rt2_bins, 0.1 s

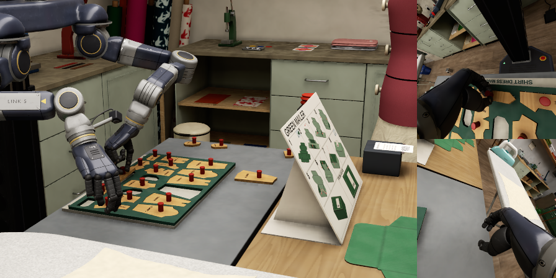R 462 -379 112, 0 0 -100, 87 -50 0, 30, tips 15 24 124, 24 69 125, 6 69 125, -10 40 66, -22 39 60. L 288 2 46, 14 4 -99, 80 58 14, 7, tips 15 -36 124, 23 -60 126, 6 -56 126, -10 -41 63, -21 -39 57. Base. Camera 1099 -1389 612, -35 89 -29, 93 36 -1

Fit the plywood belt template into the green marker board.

0 128 128 128 128 128 128 174 128 128 128 128 128 128 128 128 128 128 128 128 128 128 128 128 128 127 127 131 128 255 128 128 128 128 128 128 128 128 128 128 128 128 128 128 128 128 128 128
